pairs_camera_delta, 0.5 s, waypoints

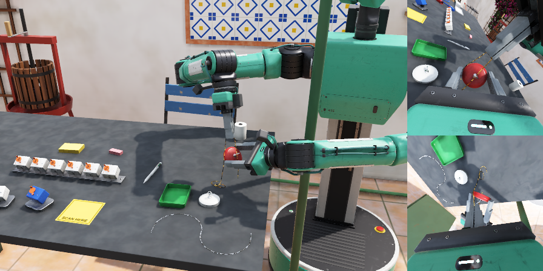R 76 -3 1099, 11 99 5, 36 -9 93, 0. L 90 58 1116, -75 3 66, 46 -68 57, 59. Camera 638, -1 -90 -43

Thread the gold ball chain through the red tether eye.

R: position x=+22 y=+38 z=+9 rotation rx=-4.7 ry=+2.7 rz=-9.3 grip=+1 | L: position x=+41 y=+32 z=-15 rotation rx=-23.1 ry=+8.5 rz=-16.7 grip=-11
